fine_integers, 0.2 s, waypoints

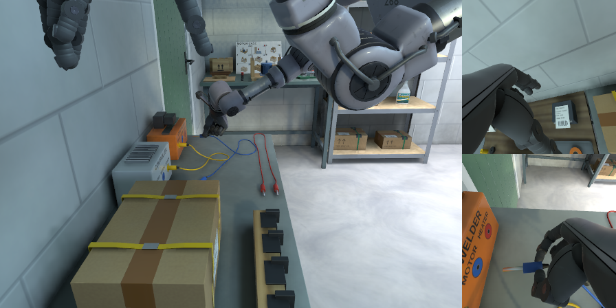R 293 -695 49, 50 -9 -86, -65 -70 -30, 2, tips 12 33 109, 22 55 109, 5 45 62, -12 43 56, -28 40 51. L 603 156 474, 0 0 -100, -100 0 0, 96, tips 15 12 123, 26 -105 124, 5 -106 125, -16 -106 122, -40 -102 103. Base. Camera 640 465 498, -34 -85 -40, -93 38 -2
29303,-69496,4937,-26786,11638,-7718,191,1249,3318,10866,2160,5519,10928,500,4499,6225,-1181,4322,5554,-2771,3996,5065,60298,15550,47364,-22211,22211,-10,9600,1505,1196,12310,2592,-10542,12444,500,-10618,12530,-1612,-10641,12165,-3973,-10204,10317,0,0,0

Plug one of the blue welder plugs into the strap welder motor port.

30880,-70160,3927,-26678,12290,-7611,41,1849,5418,9666,2060,3719,9627,500,4478,6286,-1173,4331,5556,-2741,3966,5110,60299,15556,47365,-22209,22223,-13,9600,1500,1195,12310,2592,-10540,12445,500,-10616,12531,-1612,-10641,12165,-3973,-10203,10318,3,-2,1
